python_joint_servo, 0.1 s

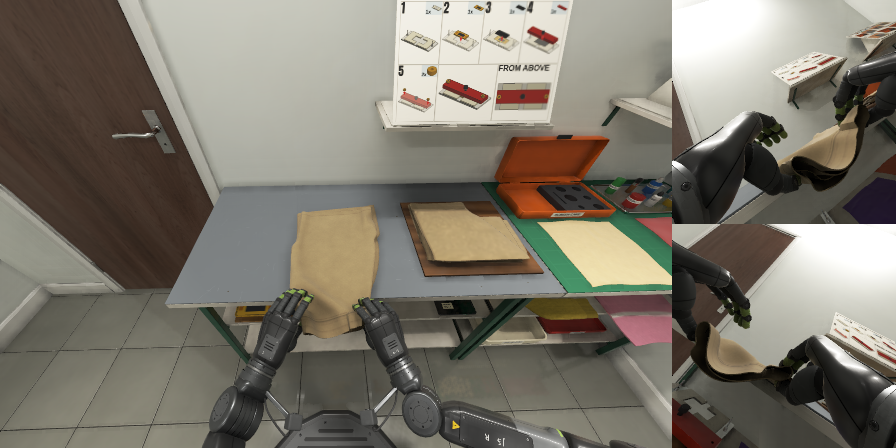R joints 13 42 -72 111 -95 -51 120, 375 -57 16, 80 38 -46, 42 20 89, 2, tips 16 40 123, 21 56 125, 4 57 125, -12 51 122, -28 52 109. L joints -27 1 -9 115 128 -21 -131, 367 72 32, 80 -37 -47, -42 20 -89, 60, tips 15 -9 124, 21 -84 125, 4 -84 125, -12 -85 122, -28 -87 109. Torso joints 271. Base. Head 0 41. Camera 102 -1 584, 71 0 -70, 0 -100 0
right.servo_j([0.224, 0.734, -1.258, 1.931, -1.664, -0.884, 2.097])
right.gripper.move(0.002)
right.move_thumb(0.016, 0.040, 0.123)
right.move_index(0.021, 0.056, 0.125)
right.move_middle(0.004, 0.057, 0.125)
right.move_ring(-0.012, 0.051, 0.122)
right.move_little(-0.028, 0.052, 0.109)
left.servo_j([-0.472, 0.018, -0.160, 2.012, 2.229, -0.372, -2.285])
left.gripper.move(0.060)
left.move_thumb(0.015, -0.009, 0.124)
left.move_index(0.021, -0.084, 0.125)
left.move_middle(0.004, -0.084, 0.125)
left.move_ring(-0.012, -0.085, 0.122)
left.move_little(-0.028, -0.087, 0.109)
torso.move(0.271)
base.move(0.000, 0.000, 0.000)
head.move(-0.001, 0.721)

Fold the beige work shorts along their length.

right.servo_j([0.223, 0.734, -1.258, 1.932, -1.663, -0.884, 2.096])
right.gripper.move(0.000)
right.move_thumb(0.017, 0.055, 0.117)
right.move_index(0.020, 0.045, 0.121)
right.move_middle(0.004, 0.052, 0.122)
right.move_ring(-0.012, 0.050, 0.121)
left.servo_j([-0.466, 0.054, -0.197, 2.038, 2.175, -0.302, -2.279])
left.gripper.move(0.056)
left.move_thumb(0.015, -0.014, 0.124)
left.move_index(0.021, -0.082, 0.125)
left.move_middle(0.004, -0.083, 0.125)
left.move_ring(-0.012, -0.080, 0.122)
left.move_little(-0.028, -0.082, 0.109)
head.move(0.001, 0.721)
